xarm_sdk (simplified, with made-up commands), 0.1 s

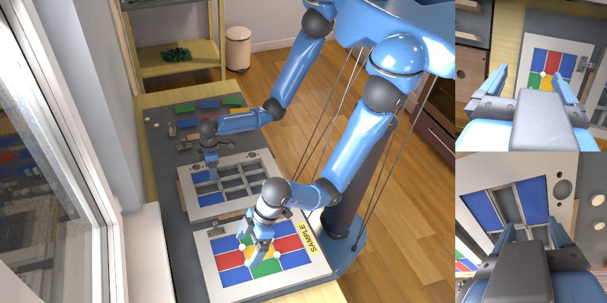R 537 -49 72, 0 6 -100, -1 -100 -6, 70. L 528 397 219, 37 14 -92, 3 -99 -14, 94. Base. Camera 701 870 1152, -17 -67 -72, -96 26 -1
right.set_servo_cartesian([537.1, -49.5, 72.1, -176.6, -0.2, -0.5])
right.set_gripper_position(637)
left.set_servo_cartesian([527.8, 397.2, 218.7, -171.2, -21.8, -1.7])
left.set_gripper_position(850)
base.move(0.0, 0.0, 0.0)

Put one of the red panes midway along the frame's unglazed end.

right.set_servo_cartesian([521.7, -111.8, 74.8, -177.7, -0.2, -2.0])
left.set_servo_cartesian([527.9, 397.6, 218.5, -171.2, -21.8, -1.7])
